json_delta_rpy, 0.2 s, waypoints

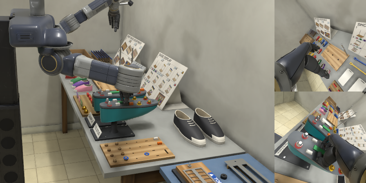R 427 -8 152, 0 3 -100, 1 100 3, 6, tips 17 32 107, 18 60 109, 7 45 63, -10 43 56, -22 42 51. L 539 559 429, -1 0 -100, -34 -94 0, 96, tips 15 12 123, 21 -106 124, 4 -106 125, -13 -107 122, -28 -104 102. Base. Camera -43 -1451 753, 33 88 -33, 94 -33 6

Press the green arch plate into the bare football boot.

{"right": {"position": {"x": 1.4, "y": 0.0, "z": 2.1}, "rotation": {"roll": 0.2, "pitch": -0.1, "yaw": -0.1}, "grip": 0.05, "thumb": {"thumb_x": 0.0, "thumb_y": -1.5, "thumb_z": 0.0}, "index": {"index_x": 0.0, "index_y": 0.5, "index_z": 0.0}, "middle": {"middle_x": 0.0, "middle_y": 0.0, "middle_z": -0.1}, "ring": {"ring_x": -0.2, "ring_y": 0.2, "ring_z": -0.2}, "little": {"little_x": 0.4, "little_y": 0.0, "little_z": -0.1}}, "left": {"position": {"x": 0.1, "y": 0.0, "z": -0.4}, "rotation": {"roll": 0.0, "pitch": 0.0, "yaw": -0.1}}, "base": {"forward": 0.0, "left": -0.1, "turn_left": 0.0}}
